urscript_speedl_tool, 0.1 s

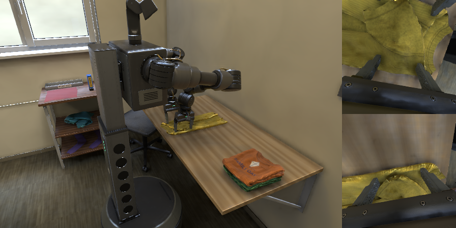R 69 692 1157, -6 99 13, -92 0 -39, 95. L 11 693 1264, 8 98 -19, -92 0 -39, 81. Base. Camera 723, -1 45 89, 100 1 0

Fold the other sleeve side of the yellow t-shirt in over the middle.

speedl(in_tool([0.007, -0.004, 0.048, 0.00, 0.00, 0.00]), a=5) # right
rq_move(34) # right
speedl(in_tool([-0.012, 0.002, 0.027, 0.00, 0.00, 0.00]), a=5) # left
rq_move(67) # left
set_base([0.000, 0.000, 0.00])
